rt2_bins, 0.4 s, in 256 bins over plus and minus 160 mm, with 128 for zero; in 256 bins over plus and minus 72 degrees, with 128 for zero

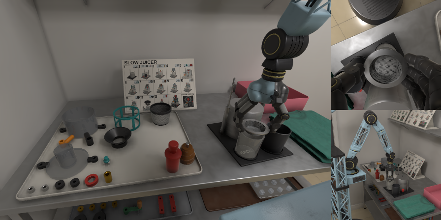R 465 -124 151, 0 0 -100, 53 85 0, 90, tips 0 -58 176, 30 47 178, 0 55 178, -30 47 178. Camera 83 333 500, 83 -24 -51, -28 -96 1

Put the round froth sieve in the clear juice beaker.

0 129 128 119 128 128 128 129 128 128 128 128 128 128 128 128 128 128 128 128
